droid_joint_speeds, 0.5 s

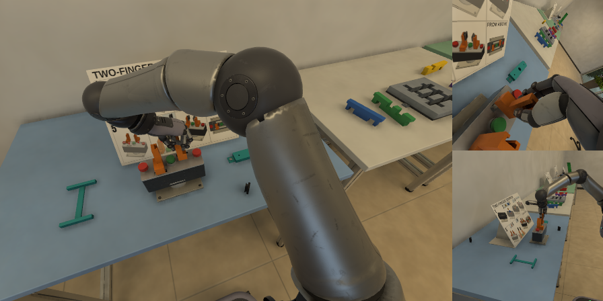R joints 134 -4 42 77 -55 -96 141, 499 -30 154, 1 -3 -100, -1 -100 3, 10, tips 13 28 104, 20 50 105, 4 50 105, -8 36 47. Torso joints 718. Base. Head -20 49. Camera 125 -27 538, 62 -23 -75, -34 -94 0

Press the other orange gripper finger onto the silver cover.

[-0.01, 0.00, -0.02, 0.08, -0.03, 0.10, 0.04, 1.00, 0.000, 0.000, 0.000, 0.000, 0.000, 0.000, 0.000, 0.000, 0.000, 0.000, 0.000, 0.000, 0.000, 0.000, 0.000, 0.000, 0.00, 0.00]
